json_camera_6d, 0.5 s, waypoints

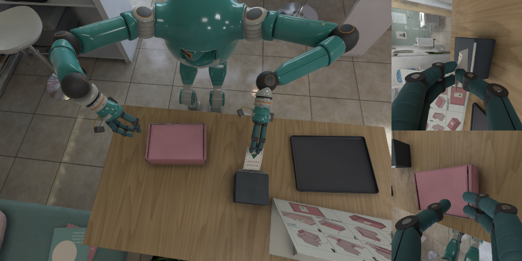R -220 0 766, 50 53 69, -86 18 48, 18, tips 0 -18 146, 12 17 147, -12 17 147. L 207 64 760, -15 98 9, 9 -7 99, 0, tips 0 5 144, 12 -7 146, -12 -6 147. Base. Camera 891, -5 -37 -93
{"right": {"position": [-0.220, 0.000, 0.766], "rotation": [-0.135, 0.829, -0.543, -0.858, 0.177, 0.482], "gripper": 0.018, "thumb": [0.000, -0.018, 0.146], "index": [0.012, 0.017, 0.147], "middle": [-0.012, 0.017, 0.147]}, "left": {"position": [0.207, 0.064, 0.760], "rotation": [-0.984, -0.161, 0.079, 0.092, -0.074, 0.993], "gripper": 0.000, "thumb": [0.000, 0.005, 0.144], "index": [0.012, -0.007, 0.146], "middle": [-0.012, -0.006, 0.147]}, "base": [0.000, 0.000, 0.000]}

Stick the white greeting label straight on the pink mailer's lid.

{"right": {"position": [-0.220, 0.000, 0.766], "rotation": [-0.135, 0.829, -0.543, -0.858, 0.176, 0.482], "gripper": 0.018, "thumb": [0.000, -0.018, 0.146], "index": [0.012, 0.017, 0.147], "middle": [-0.012, 0.017, 0.147]}, "left": {"position": [0.113, 0.031, 0.736], "rotation": [-0.989, -0.135, 0.065, 0.085, -0.146, 0.986], "gripper": 0.000, "thumb": [0.000, -0.002, 0.141], "index": [0.012, 0.002, 0.142], "middle": [-0.012, 0.003, 0.143]}, "base": [0.000, 0.000, 0.000]}
